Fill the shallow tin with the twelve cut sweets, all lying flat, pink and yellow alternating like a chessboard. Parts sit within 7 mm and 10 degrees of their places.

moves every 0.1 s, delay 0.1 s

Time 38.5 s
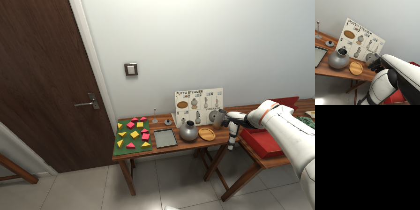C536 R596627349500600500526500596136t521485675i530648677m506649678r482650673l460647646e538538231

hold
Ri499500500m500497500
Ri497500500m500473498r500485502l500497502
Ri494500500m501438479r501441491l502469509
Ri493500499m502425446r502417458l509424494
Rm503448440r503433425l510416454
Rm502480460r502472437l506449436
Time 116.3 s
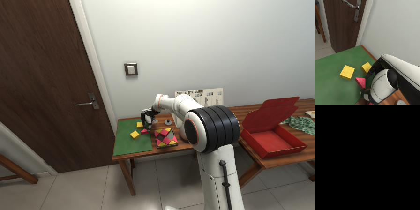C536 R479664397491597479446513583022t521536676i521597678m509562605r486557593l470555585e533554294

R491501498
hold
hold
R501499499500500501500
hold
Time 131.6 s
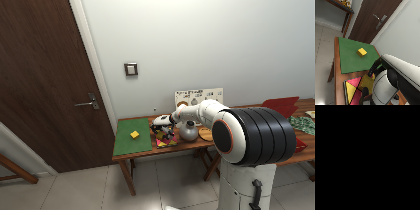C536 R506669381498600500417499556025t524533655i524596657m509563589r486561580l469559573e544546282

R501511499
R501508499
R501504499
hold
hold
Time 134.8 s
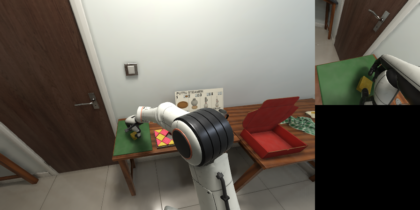C536 R458670386500600500433501574029t523531657i523602658m509562605r486557594l470555585e524552287

R501506499
Rt501502500i501495500
Rt499499502i500499500
Rt499501501i500497499m500500498r500500498l500501498
Rt499502500i500497498m500500496r500500496l501501496
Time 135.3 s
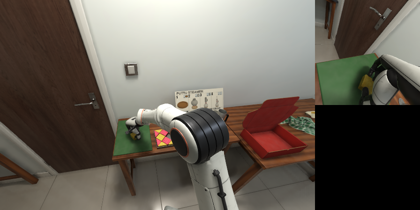C536 R458674387500600500433500574025t524533655i524597657m509562605r486557594l470555585e524553289

Rt501505497i501494498m500500495r500500496
Ri501495499m500500495r500500496l501501496
Rt501506498m500500495r500500496l500501497
Ri501494499m500500496r500501496l500501497
Rt501507498m500500496r500501496l500501497
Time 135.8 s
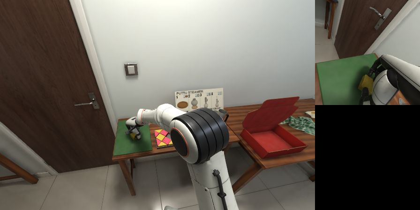C536 R458674386500600500433500574025t524533655i524596656m509562598r486557587l470557579e524553288

Rt501508498i501493498m500500496r500501496l500501497
R501498499500499500500m500500496r500501496l500501497
R500493499m500501497l500501497
R501487500m500501497r499501498
R504479499m500502498r499502498
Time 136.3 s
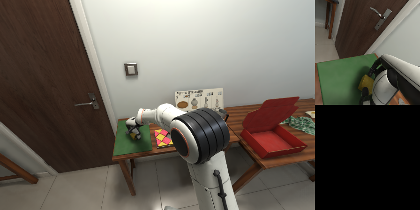C536 R458673386500600500432500573025t524533655i524596657m509562592r486559582l469559574e524553288

R510475499
R524478499500498500500
R540485498500496500500
R549491498499495500500
R550494498499495500500
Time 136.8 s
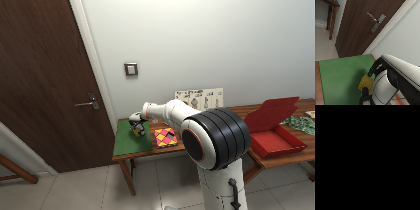C536 R468663386500600501430500571026t524533655i524596657m509564590r486560580l469559573e530548283

R550497498499495500500
R551499497499495500500
R551500497499495500500
R551501497499495500500
R550502498499495499500
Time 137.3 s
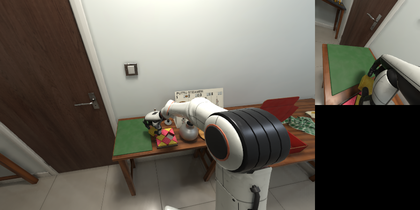C536 R495661385499600501424499564026t524533655i524596657m509564590r486560580l469559573e540545280

R549504498499495499500
R544505498499496499500
R537506498499497500500
R527506498499497499500
R518506498499498499500
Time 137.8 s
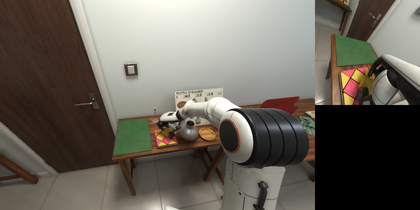C536 R519663385499600501419499558026t524533655i524596657m509564590r486560580l469559573e548545281

R510503499
hold
hold
hold
R500499498501500500500
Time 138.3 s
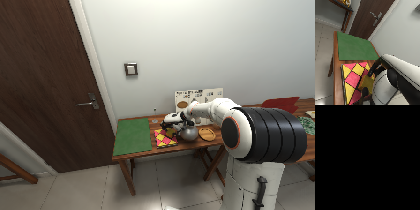C536 R524665385500600500417500557026t524533655i524596657m509564590r486560580l469559573e549546283

R499501497501500501500
R499505498
R501509499
R501512499
R501513498
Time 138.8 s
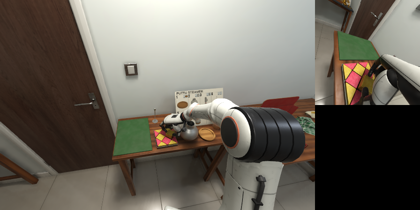C536 R524668384499600500417499556026t524533655i524596657m509564590r486560580l469559573e549547284

R500511498
R500508499501500501500
R501504499
R501500499
hold
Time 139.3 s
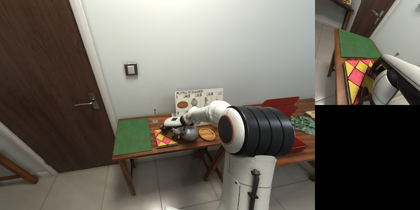C536 R524674384498600501417498556026t524533655i524596657m509564590r486560580l469559573e550548287

hold
R500500499t500506498i501495498
Rt500502499i500498499
Rt500499500i500501500
R501498499t500498500i500502500
R501493499t500498500i500503500
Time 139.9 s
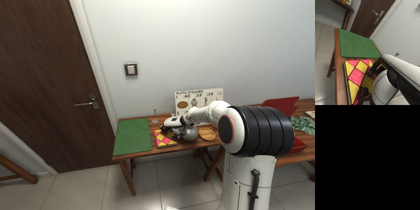C536 R524674384498600501417498556026t524533655i524596657m509564590r486560580l469559573e550548287

R500485499t499496503i499505501m500499503r500499502l500499502
R498473497500503500500t495493511i497509510m500499508
R494463495500506500500t497491517i497513520m500500508r500498508l501497507
R490456493500508499500t502488516i499510516m500500509r500499506l501499505
R485452491499509499500t503488509i500512508m500499507r500499504
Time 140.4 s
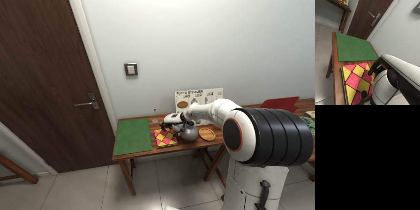C536 R522663383498600501420498560041t520524667i521609670m509563597r486559584l469557576e549545279

R479452488499510500500t501493503m500499506r500500503l501500502
R474455484499510500500t500498501i500506501l500500502
R469461481500509499500t500498500r500500503l500500502
R464466479500510499500t499498500r500500503l500500502
R460474476499510500500r500500503l501500502
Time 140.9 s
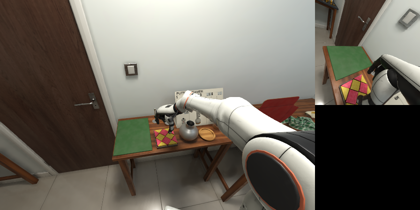C536 R510639377499600501433499574057t523513676i521622678m509562605r486558590l469557581e545538259

R458480475499510500500r500499502
R459489476500509500500l501499501
R463495478500508500500r500499501
R471500482499506501500l500499501
R481502489500504501500
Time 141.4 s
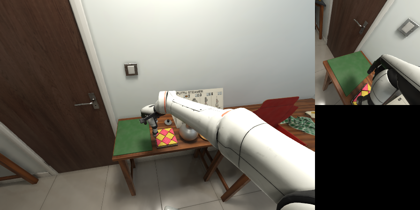C536 R488630364501600501447500585059t522511676i521622678m509562605r486557594l470556584e546537246

R491502494
hold
hold
hold
hold
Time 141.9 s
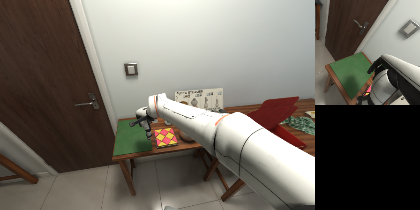C536 R482631361500600501450500587059t522511676i521622678m509562605r486557594l469555584e546537245

hold
hold
hold
hold
hold
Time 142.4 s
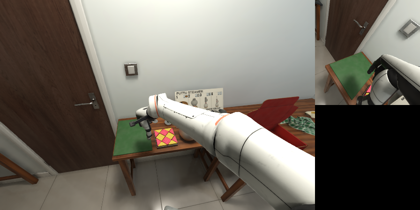C536 R482631361500600500450500587059t522511676i521622678m509562605r486557594l469555584e546537245

hold
hold
hold
hold
hold
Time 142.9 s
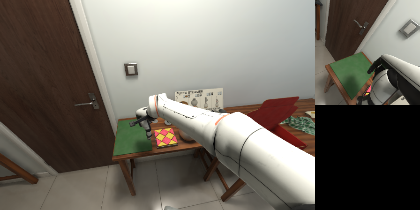C536 R482631361500600500450500587059t522511676i521622678m509562605r486557594l469555584e546537245

done
